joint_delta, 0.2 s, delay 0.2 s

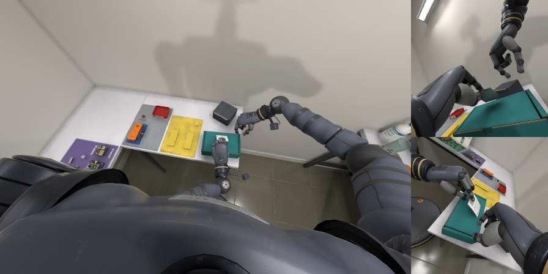R joints 56 33 -78 75 103 -61 -60, 493 -94 144, -17 1 -99, -1 100 2, 9, tips 15 29 125, 15 64 125, 6 44 74, -10 40 66, -21 39 60. L joints -6 -1 -54 79 -106 -70 114, 434 -7 138, 84 13 -53, -50 -22 -84, 0, tips 15 -40 123, 17 -51 125, 6 -45 63, -10 -43 56, -22 -42 51. Torso joints 878. Base. Head 12 62. Camera 113 14 767, 45 10 -89, 21 -98 0

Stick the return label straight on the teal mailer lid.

R499488498495494504507499t500500500i500500500m500500499l500500500 L507509497497508506516501t503490497i502512495m500500500r500501500l500500500 B500500500
